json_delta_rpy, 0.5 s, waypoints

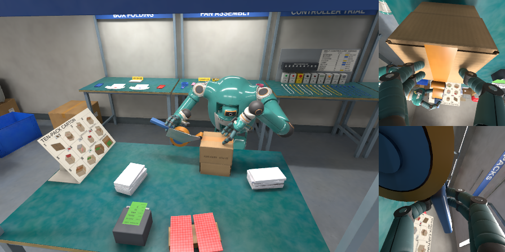R 624 -227 240, 100 -2 6, -5 24 97, 16, tips 0 -18 145, 12 14 145, -12 16 146. L 555 87 206, 7 -58 -81, 97 22 -7, 66, tips 0 42 145, 12 -41 146, -12 -41 147. Base. Camera 1481 287 765, -81 -36 -46, -40 92 -1

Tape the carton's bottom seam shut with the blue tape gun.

{"right": {"position": {"x": -8.9, "y": 29.4, "z": 63.8}, "rotation": {"roll": -22.0, "pitch": -4.8, "yaw": 0.9}, "grip": 0.01, "thumb": {"thumb_x": 0.0, "thumb_y": 25.2, "thumb_z": -12.6}, "index": {"index_x": 0.0, "index_y": -11.3, "index_z": -4.3}, "middle": {"middle_x": 0.0, "middle_y": -17.0, "middle_z": -6.3}}, "left": {"position": {"x": 0.4, "y": -0.9, "z": -7.7}, "rotation": {"roll": 0.4, "pitch": -0.3, "yaw": -0.1}, "grip": 0.53, "thumb": {"thumb_x": 0.0, "thumb_y": 1.4, "thumb_z": 0.1}, "index": {"index_x": 0.0, "index_y": 0.6, "index_z": 0.7}, "middle": {"middle_x": 0.0, "middle_y": 0.1, "middle_z": 0.1}}}
